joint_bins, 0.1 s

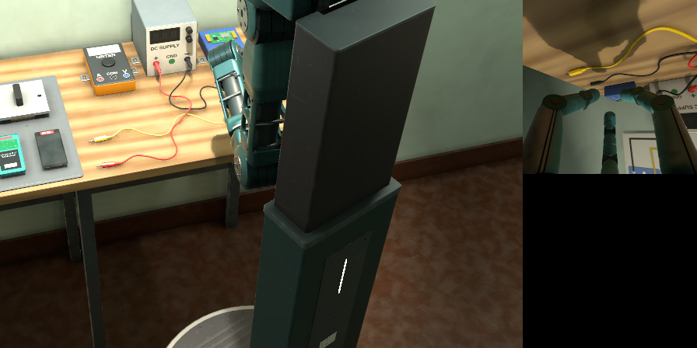R joints 23 -7 118 -36 -96 -35, 387 -232 78, 59 -45 -67, 80 41 43, 36, tips 0 -26 152, 23 13 152, -23 13 153. Torso joints 691. Base. Camera -767 811 1311, 51 -50 -70, -64 -76 8

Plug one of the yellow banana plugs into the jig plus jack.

122 134 122 109 126 101 61 128 128 128 128 128 128 128 128 128 128 128 128 128
